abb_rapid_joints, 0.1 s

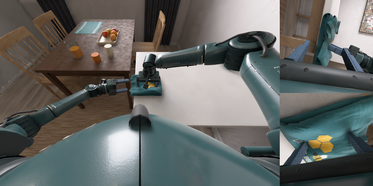R joints 90 16 -115 85 -100 62 -106, 513 -50 804, 20 -1 -98, 0 100 -1, 108. L joints 33 40 -59 79 147 -35 -19, 515 89 796, 37 -91 -20, 0 -21 98, 85. Torso joints 368. Base. Head 0 54. Camera 102 0 1286, 58 0 -81, 0 -100 0
T_ROB_R: MoveAbsJ [89.6,15.7,-114.6,84.7,-100.3,62.2,-105.6], vmax, fine, tool0;
T_ROB_R: g_MoveTo 107.6;
T_ROB_L: MoveAbsJ [32.9,40.4,-58.8,78.7,147.0,-34.9,-19.1], vmax, fine, tool0;
T_ROB_L: g_MoveTo 85.0;
Set_torso [368.0];
Set_base [0.0,0.0,0.0];
Set_head [0.0,54.3];

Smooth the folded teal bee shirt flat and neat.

T_ROB_R: MoveAbsJ [89.5,15.7,-114.6,84.6,-100.4,62.0,-105.6], vmax, fine, tool0;
T_ROB_L: MoveAbsJ [32.9,40.3,-58.8,78.7,147.0,-34.9,-19.1], vmax, fine, tool0;
Set_base [0.0,-0.1,0.0];
